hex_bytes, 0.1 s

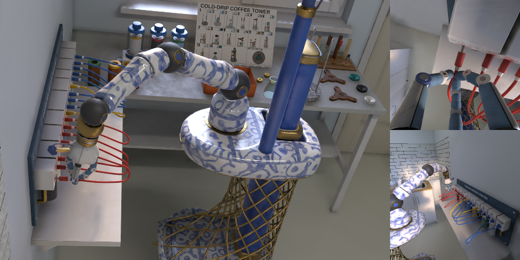R -199 1064 1131, -18 98 -1, 12 3 99, 2, tips 0 -11 144, 6 5 143, -5 6 143. Base. Camera 1253, 9 59 80, 99 -14 0

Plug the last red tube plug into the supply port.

8217F380B800800800FFF8007F480380D80280F7F38038107FC800803
